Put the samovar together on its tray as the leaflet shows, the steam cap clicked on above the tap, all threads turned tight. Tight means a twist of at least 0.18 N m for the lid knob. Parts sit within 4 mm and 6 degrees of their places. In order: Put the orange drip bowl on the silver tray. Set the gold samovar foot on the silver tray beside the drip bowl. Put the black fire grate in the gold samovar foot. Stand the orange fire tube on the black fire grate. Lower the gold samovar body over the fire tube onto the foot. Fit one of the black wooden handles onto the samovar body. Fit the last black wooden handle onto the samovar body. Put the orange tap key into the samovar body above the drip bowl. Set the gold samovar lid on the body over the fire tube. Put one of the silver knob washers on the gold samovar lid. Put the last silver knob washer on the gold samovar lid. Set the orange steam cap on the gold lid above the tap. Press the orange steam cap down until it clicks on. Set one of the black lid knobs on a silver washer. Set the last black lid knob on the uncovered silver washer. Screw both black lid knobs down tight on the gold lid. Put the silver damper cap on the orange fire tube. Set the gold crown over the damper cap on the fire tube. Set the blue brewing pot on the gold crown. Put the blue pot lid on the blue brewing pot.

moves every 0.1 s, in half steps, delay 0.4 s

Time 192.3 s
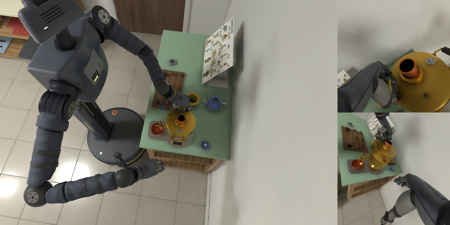C565 R480757298500600500586500552096t515488623i521606624m504606625r487607622l472604602e383706268 L524769379506599491401507515009t517470607i518437608m507456565r490458558l478459553e471743461

L500474500t500504501m500501507
L500454500t500502499m500501507l501503504
L500464500m500500505r500500502l501502503
L500486500r500500502l500501504
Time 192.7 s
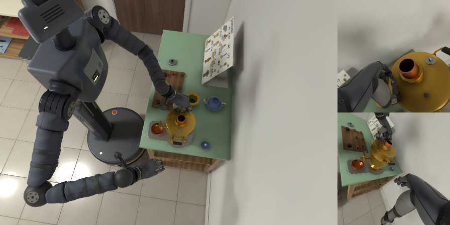C565 R480757298500600500586500552096t515488623i521606624m504606625r487607622l472604602e383706268 L524769379506599492401507515016t517475607i517432608m507456566r490459558l478459553e471743461

hold
Lr500500502l500500502
Li500500501
Lt500502504i500497506m499500504
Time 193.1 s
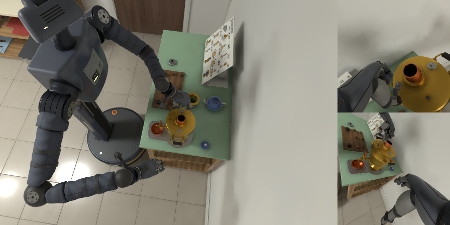C565 R480757298500600500586500552096t515488623i521606624m504606625r487607622l472604602e383706268 L524762379506599491401507515019t517477606i517429607m507457573r490459563l479461557e473742460

Lt501511514i501486515m499499521r500500501
Lt501523518i504473517m498471545
Lt500530513i506471510m500445546r500500501
Lt498524504i505483502m501446529
Lt497513499i504492499m502465509r500500501
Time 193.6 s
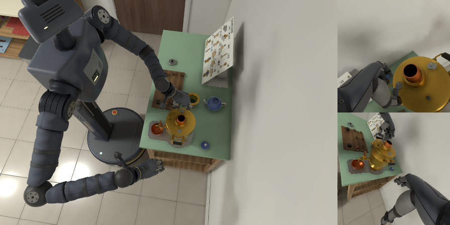C565 R480757298500600500586500552096t515488623i521606624m504606625r487607622l472604602e383706268 L524762379506599491401507515024t518480611i517424615m506457580r490459564l479461559e473742460

Lt498506499m501483500
hold
Lm500495499
L497496505500502500500t500494502i500505501m500503500
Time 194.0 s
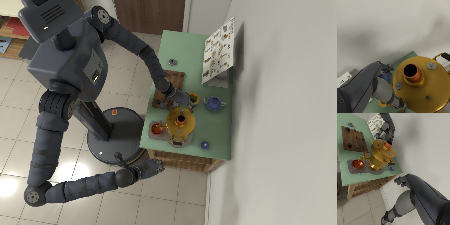C565 R480757298500600500586500552096t515488623i521606624m504606625r487607622l472604602e383706268 L524762379506599491401507515096t517510624i522396625m506402626r490459565l479461559e473742460

L483480531500512500500t499486502i500512501m500511500
L465466560502522499500t499485501m500511500
L450464586502532499500m500511500e487482609
L440478600502538499500t500492499i500506499m500511500e474474633
